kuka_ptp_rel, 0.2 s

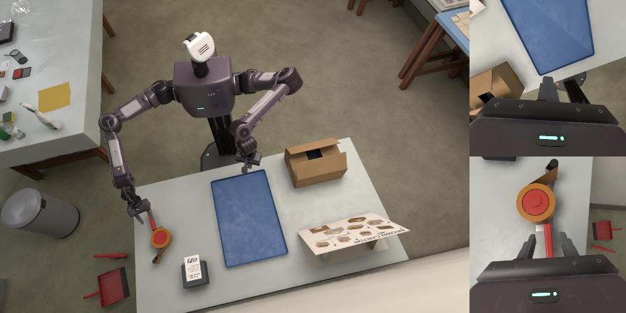R joints 96 59 -121 75 -34 9 -86, 639 -396 107, 47 17 -87, 33 -94 0, 49. L joints 138 35 -127 105 -75 35 -47, 473 190 328, 0 0 -100, -33 -95 0, 0. Torso joints 784. Base. Camera 1007 207 1492, -45 -7 -89, 5 99 -10

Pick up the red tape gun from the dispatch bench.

R: PTP_REL {A1 -4.73, A2 -2.91, A3 0.09, A4 -4.40, A5 3.84, A6 1.03, A7 -0.25}
R: GRIP(46.1)
L: PTP_REL {A1 0.02, A2 0.05, A3 0.00, A4 0.07, A5 0.00, A6 -0.02, A7 0.02}
